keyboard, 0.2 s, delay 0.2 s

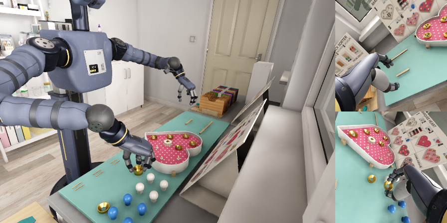R -71 402 483, 0 100 1, 92 0 39, 24, tips 15 25 124, 24 65 125, 6 64 125, -9 40 59, -21 40 53. L 123 346 994, 0 100 0, -84 0 54, 56, tips 15 -11 124, 24 -82 126, 6 -82 125, -10 -40 66, -22 -39 59. Base. Camera 489, 2 39 92, 100 -6 0

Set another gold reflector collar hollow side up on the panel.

R> d39 w30 q7 x15 ring -1 1 -1 little 0 1 -1 L> x1
